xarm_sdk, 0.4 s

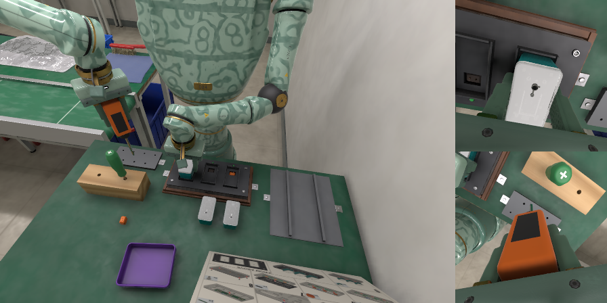R 309 -219 248, 1 0 -100, 62 -78 1, 42. L 330 -41 64, -1 0 -100, -13 -99 0, 42. Base. Camera 736 70 636, -64 3 -76, -2 100 5
right.set_servo_cartesian([308.9, -219.4, 248.0, 179.7, -0.2, 38.4])
right.set_gripper_position(323)
left.set_servo_cartesian([329.7, -40.8, 64.0, 179.7, 0.4, -7.2])
left.set_gripper_position(323)
base.move(0.0, 0.0, 0.0)

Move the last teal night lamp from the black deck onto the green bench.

right.set_servo_cartesian([308.8, -219.3, 248.9, 179.6, -0.2, 38.4])
right.set_gripper_position(247)
left.set_servo_cartesian([342.6, -40.1, 92.6, 179.7, 0.3, -7.2])
left.set_gripper_position(247)
base.move(-0.1, 0.0, 0.0)
